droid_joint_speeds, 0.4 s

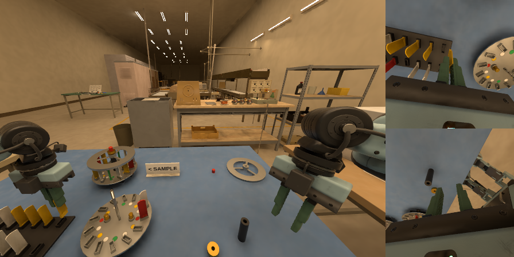R joints 135 57 -83 117 -62 94 -56, 413 -217 155, -12 24 -96, -87 -49 -1, 28. L joints 139 61 -99 96 -81 95 34, 524 380 100, 1 0 -100, -2 -100 0, 5. Torso joints 343. Base. Camera 228 -4 434, 94 -4 -35, -5 -100 0

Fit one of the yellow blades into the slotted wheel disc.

[0.01, 0.00, 0.01, 0.00, 0.01, 0.01, 0.01, 0.74, 0.06, -0.49, 0.00, -0.06, 0.15, -0.03, 0.20, 1.00, -0.003, 0.000, 0.000, 0.000]
